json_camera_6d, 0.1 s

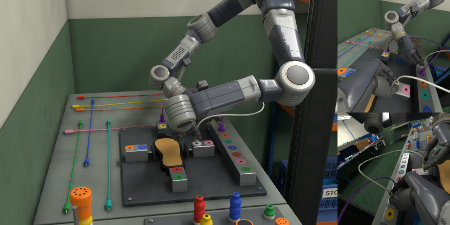R 159 16 1321, 81 47 35, 14 42 -90, 1, tips 11 35 124, 16 58 125, 7 45 63, -10 43 56, -22 42 51. L 79 66 1191, 55 53 64, 61 26 -74, 3, tips 13 -34 124, 16 -58 126, 6 -45 62, -10 -43 56, -22 -42 51. Base. Camera 593, 0 -93 -38
{"right": {"position": [0.159, 0.016, 1.321], "rotation": [0.568, -0.777, -0.273, 0.139, 0.418, -0.898], "gripper": 0.001, "thumb": [0.011, 0.035, 0.124], "index": [0.016, 0.058, 0.125], "middle": [0.007, 0.045, 0.063], "ring": [-0.010, 0.043, 0.056], "little": [-0.022, 0.042, 0.051]}, "left": {"position": [0.079, 0.066, 1.191], "rotation": [0.566, -0.805, 0.180, 0.613, 0.265, -0.744], "gripper": 0.003, "thumb": [0.013, -0.034, 0.124], "index": [0.016, -0.058, 0.126], "middle": [0.006, -0.045, 0.062], "ring": [-0.010, -0.043, 0.056], "little": [-0.022, -0.042, 0.051]}, "base": [0.000, 0.000, 0.000]}

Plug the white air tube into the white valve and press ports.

{"right": {"position": [0.160, 0.018, 1.322], "rotation": [0.567, -0.777, -0.273, 0.139, 0.417, -0.898], "gripper": 0.000, "thumb": [0.014, 0.045, 0.121], "index": [0.017, 0.050, 0.122], "middle": [0.007, 0.045, 0.063], "ring": [-0.010, 0.043, 0.055], "little": [-0.022, 0.042, 0.051]}, "left": {"position": [0.079, 0.069, 1.192], "rotation": [0.566, -0.805, 0.180, 0.613, 0.264, -0.745], "gripper": 0.000, "thumb": [0.016, -0.044, 0.122], "index": [0.018, -0.048, 0.123], "middle": [0.006, -0.045, 0.062], "ring": [-0.011, -0.043, 0.056], "little": [-0.022, -0.042, 0.050]}, "base": [0.000, 0.000, 0.000]}
